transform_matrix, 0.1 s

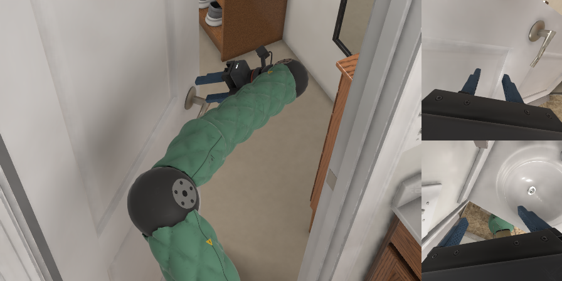R 795 14 1175, 0 0 -100, 0 -100 0, 110. L 809 678 1130, -4 89 -45, -4 -45 -89, 48. Camera -144 375 2328, 56 17 -81, 30 -95 1
right matrix: 1.000 0.000 -0.002 0.795 0.000 -1.000 -0.002 0.014 -0.002 0.002 -1.000 1.175; gripper: 0.110
left matrix: 0.998 -0.044 -0.040 0.809 0.015 -0.453 0.891 0.678 -0.057 -0.890 -0.452 1.130; gripper: 0.048

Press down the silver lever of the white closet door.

right matrix: 1.000 0.000 -0.001 0.796 0.000 -1.000 -0.001 0.014 -0.001 0.001 -1.000 1.149
left matrix: 0.998 -0.045 -0.040 0.810 0.016 -0.453 0.892 0.678 -0.058 -0.891 -0.451 1.103
